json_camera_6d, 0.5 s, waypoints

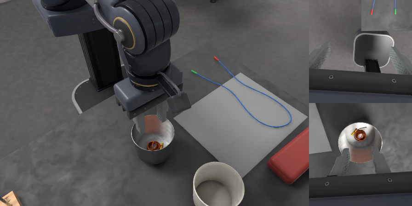R -7 36 504, 2 64 77, -82 45 -36, 40. L 196 -343 620, 2 64 77, -84 43 -33, 110. Camera 513, -3 -64 -77
{"right": {"position": [-0.007, 0.036, 0.504], "rotation": [0.576, 0.619, -0.534, -0.817, 0.452, -0.357], "gripper": 0.040}, "left": {"position": [0.196, -0.343, 0.620], "rotation": [0.541, 0.636, -0.550, -0.840, 0.428, -0.332], "gripper": 0.110}}

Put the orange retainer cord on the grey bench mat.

{"right": {"position": [-0.004, 0.092, 0.569], "rotation": [0.778, 0.468, -0.419, -0.627, 0.613, -0.481], "gripper": 0.043}, "left": {"position": [0.196, -0.343, 0.620], "rotation": [0.541, 0.635, -0.551, -0.840, 0.428, -0.332], "gripper": 0.110}}
